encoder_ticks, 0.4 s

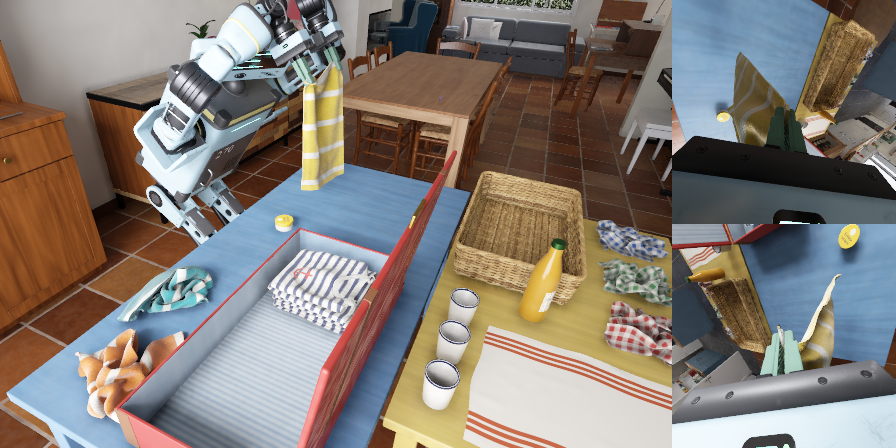R joints 165 25 -73 90 99 -107 -22, 489 -103 441, 53 6 -85, -85 1 -53, 4. L joints 162 22 -69 89 96 -109 -20, 487 89 443, 53 -7 -84, 84 2 53, 3. Torso joints 288. Base. Camera 1077 -1168 740, -35 77 -54, 90 43 4
3920,2335,1214,3068,3174,831,1797,4,3889,2303,1265,3060,3140,803,1819,3,288,0,0,2048

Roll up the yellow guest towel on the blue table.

3920,2337,1213,3070,3172,831,1797,0,3889,2303,1265,3060,3139,803,1819,0,288,4,40,2048
